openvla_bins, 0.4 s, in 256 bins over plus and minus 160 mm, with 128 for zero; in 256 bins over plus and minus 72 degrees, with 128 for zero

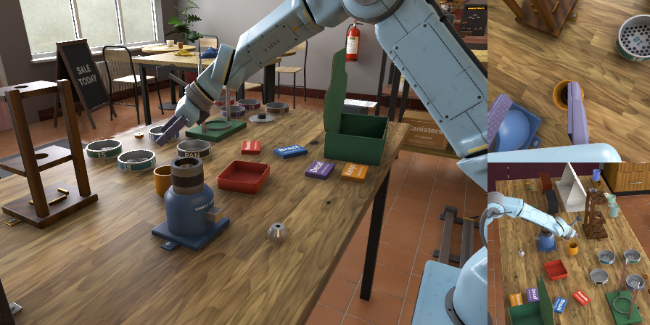R -171 -75 820, -73 65 20, -9 -38 92, 72. Camera 401, -1 -92 -39

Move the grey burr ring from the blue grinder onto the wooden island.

166 135 71 128 122 120 255
